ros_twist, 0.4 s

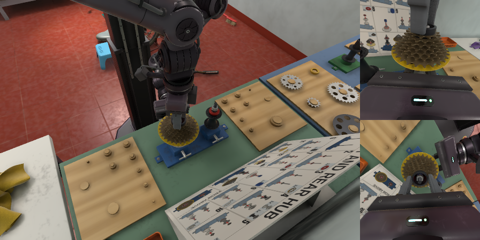R 425 -40 184, -1 0 -100, -81 58 0, 43. L 423 -39 99, 95 -25 -21, -26 -97 0, 24. Base. Camera 746 -216 653, -53 30 -80, 49 87 0

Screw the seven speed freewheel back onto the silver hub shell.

right_twist: {linear: {x: 0.001, y: -0.001, z: 0.000}, angular: {x: -0.02, y: 0.00, z: -2.08}}
right_gripper: {position: 0.034}
left_twist: {linear: {x: 0.000, y: 0.000, z: 0.000}, angular: {x: 0.00, y: 0.00, z: 0.00}}
left_gripper: {position: 0.000}
cmd_vel: {linear: {x: 0.000, y: 0.000}, angular: {z: 0.000}}
